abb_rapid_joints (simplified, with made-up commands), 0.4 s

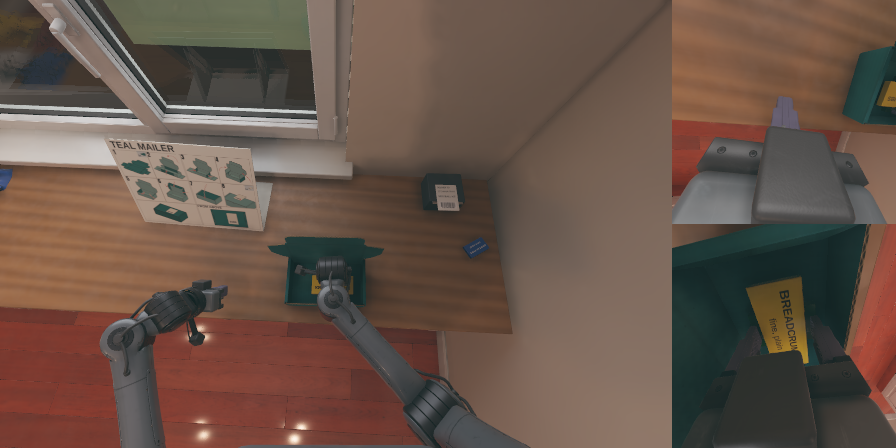R joints 1 -7 -41 79 38 -83 95, 353 10 770, 0 0 -100, -100 2 0, 72. L joints -22 6 27 112 -70 -59 48, 324 324 841, 33 -14 -93, -7 -99 13, 0. Torso joints 618. Base. Head 0 69. Camera 216 0 1645, 36 0 -93, 0 -100 0
T_ROB_R: MoveAbsJ [1.4,-7.2,-41.4,78.5,38.3,-83.0,94.6], v10, fine, tool0;
T_ROB_R: g_MoveTo 72.0;
T_ROB_L: MoveAbsJ [-21.8,6.1,26.5,112.2,-70.3,-58.7,47.7], v10, fine, tool0;
T_ROB_L: g_MoveTo 0.0;
Set_torso [617.8];
Set_base [0.0,0.0,0.0];
Set_head [0.1,68.7];

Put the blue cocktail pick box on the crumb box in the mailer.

T_ROB_R: MoveAbsJ [1.2,-5.8,-43.1,80.8,39.5,-83.2,95.0], v30, fine, tool0;
T_ROB_L: g_MoveTo 1.0;
Set_base [0.0,0.1,0.0];
Set_head [0.2,68.7];
